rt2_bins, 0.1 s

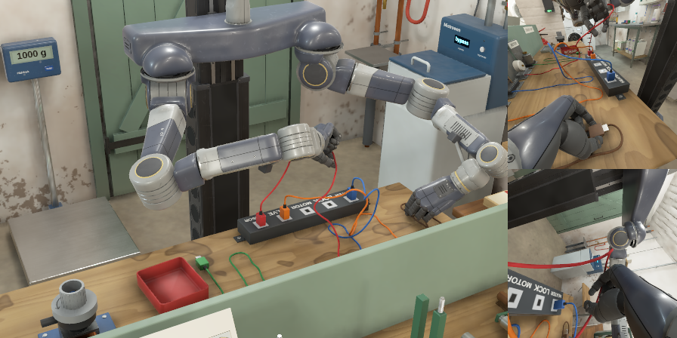R 350 88 165, 0 66 -75, -89 34 30, 1, tips 15 37 124, 16 62 125, 7 43 72, -10 41 65, -22 39 58. L 433 284 15, -52 -2 -85, -2 100 -1, 8, tips 16 -29 124, 16 -60 126, 7 -44 70, -10 -40 62, -21 -40 56. Base. Camera 1516 -717 900, -78 40 -48, 46 89 0

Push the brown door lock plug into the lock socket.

0 128 127 128 128 128 127 253 128 128 128 128 128 128 128 128 128 128 128 128 128 128 128 128 128 128 128 128 128 255 128 129 128 128 128 128 128 128 127 128 128 127 128 128 128 128 128 128
